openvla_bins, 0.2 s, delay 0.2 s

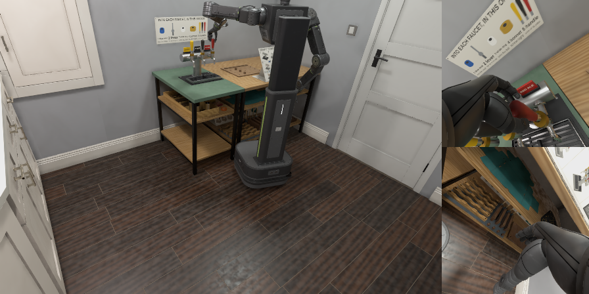R 641 -415 2265, 15 84 52, -41 -43 80, 81, tips 13 -10 103, 18 89 104, 3 90 105, -11 90 102, -24 88 86. L -69 -916 2196, -5 83 55, 75 40 -53, 38, tips 13 -14 105, 20 -65 106, 5 -64 105, -8 -33 55, -18 -33 50. Base. Camera 1515, 5 -84 -55

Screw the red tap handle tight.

128 128 128 128 128 128 255 128 128 128 128 128 128 128 128 128 128 128 128 128 128 128 127 128 127 128 128 128 105 128 125 128 128 132 128 128 130 128 128 128 128 128 128 128 128 128 128
